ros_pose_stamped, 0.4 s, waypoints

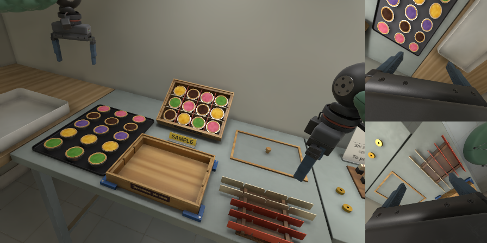R 445 -722 185, 3 2 -100, -64 77 -1, 110. L 867 -30 252, 0 0 -100, 0 100 0, 110. Camera 82 -356 513, 84 -9 -53, -4 -99 11
right_pose: {position: {x: 0.4454, y: -0.7219, z: 0.1850}, orientation: {x: -0.341, y: 0.940, z: 0.003, w: 0.016}}
right_gripper: {position: 0.1100}
left_pose: {position: {x: 0.8668, y: -0.0296, z: 0.2520}, orientation: {x: 0.000, y: -1.000, z: -0.001, w: 0.001}}
left_gripper: {position: 0.1100}

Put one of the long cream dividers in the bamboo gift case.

right_pose: {position: {x: 0.4580, y: -0.7594, z: 0.1210}, orientation: {x: -0.555, y: 0.832, z: 0.003, w: 0.002}}
left_pose: {position: {x: 0.8667, y: -0.0295, z: 0.2520}, orientation: {x: 0.000, y: -1.000, z: 0.000, w: 0.000}}
